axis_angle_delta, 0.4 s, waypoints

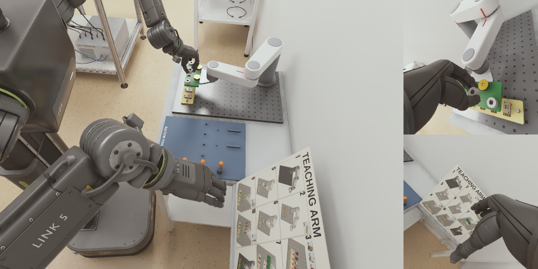R 442 -301 356, 0 0 -100, 100 0 0, 81, tips 13 -10 103, 18 89 104, 3 90 105, -11 90 102, -24 88 86. L 451 268 151, 0 0 -100, -85 -52 0, 12, tips 12 -27 104, 20 -50 105, 6 -52 105, -8 -36 47, -18 -35 43. Base. Camera 439 -487 807, 5 57 -82, 100 -5 2

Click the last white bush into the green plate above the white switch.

right position: 0.1 -0.1 -0.1; rotation: -0.49 0.87 -0.04 0.3; thumb: 0.0 0.0 0.0
left position: -0.5 1.6 -2.6; rotation: 0.96 0.27 0.05 0.5; gripper: 0.0; thumb: 0.2 -0.8 -0.2; index: -0.1 0.4 -0.1; middle: -0.1 0.4 -0.1; ring: 0.0 0.0 0.0; little: 0.0 0.0 0.0
base: 0.0 0.0 0.0
